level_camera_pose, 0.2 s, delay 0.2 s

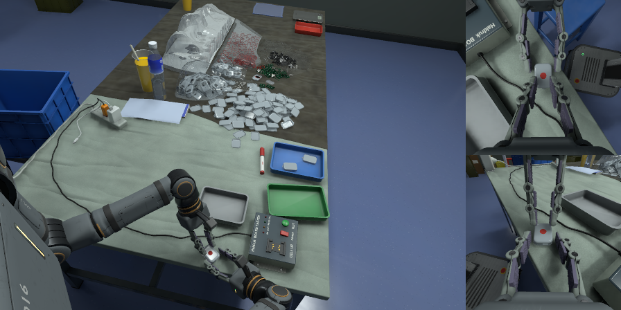R 2 847 374, -67 37 65, 69 0 72, 48. L -31 824 405, 31 91 -29, -70 0 -72, 24. Camera 865, 4 73 69, 100 -6 0
R501712344433537565569500572048 L492706351531591471430500428024

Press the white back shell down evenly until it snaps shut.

R500712344433537564569500572039 L492706351531591471430500428000
